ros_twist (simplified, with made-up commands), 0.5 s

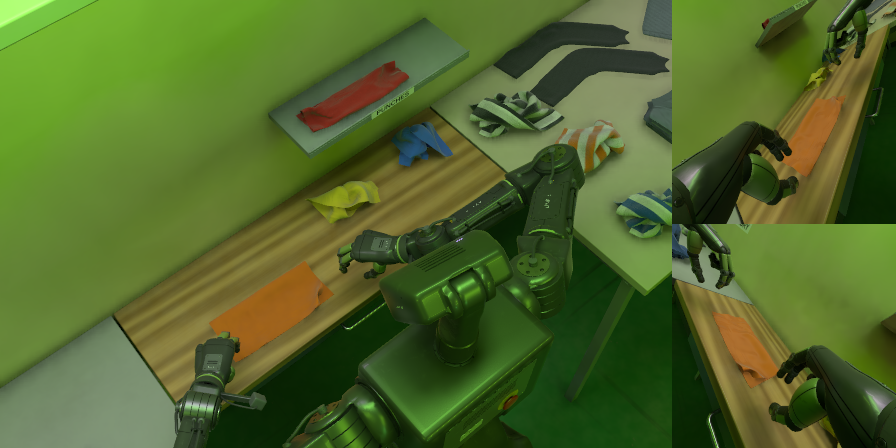R 395 -89 900, 27 19 -94, 77 54 33, 36, tips 15 21 124, 24 72 126, 6 72 126, -10 41 66, -21 39 60. L 398 245 893, 26 -22 -94, -72 60 -34, 30, tips 15 -24 124, 24 -69 126, 6 -69 125, -10 -40 66, -22 -39 60. Base. Camera -325 439 2433, 46 -31 -83, -62 -78 -5

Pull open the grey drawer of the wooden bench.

right_twist: {linear: {x: -0.075, y: -0.060, z: -0.060}, angular: {x: 0.15, y: -0.20, z: 0.00}}
right_gripper: {position: 0.024}
right_thumb: {thumb_x: 0.000, thumb_y: 0.018, thumb_z: -0.002}
right_index: {index_x: -0.002, index_y: -0.012, index_z: -0.002}
right_middle: {middle_x: 0.000, middle_y: -0.012, middle_z: -0.003}
right_ring: {ring_x: 0.000, ring_y: 0.000, ring_z: -0.003}
right_little: {little_x: -0.001, little_y: 0.000, little_z: -0.002}
left_twist: {linear: {x: 0.033, y: -0.048, z: -0.002}, angular: {x: 0.09, y: 0.07, z: -0.28}}
left_gripper: {position: 0.046}
left_thumb: {thumb_x: 0.000, thumb_y: 0.015, thumb_z: 0.001}
left_index: {index_x: 0.000, index_y: -0.016, index_z: 0.000}
left_middle: {middle_x: 0.000, middle_y: -0.016, middle_z: 0.000}
left_ring: {ring_x: 0.000, ring_y: 0.000, ring_z: 0.000}
left_little: {little_x: 0.000, little_y: 0.000, little_z: 0.000}
cmd_vel: {linear: {x: 0.000, y: 0.000}, angular: {z: 0.000}}
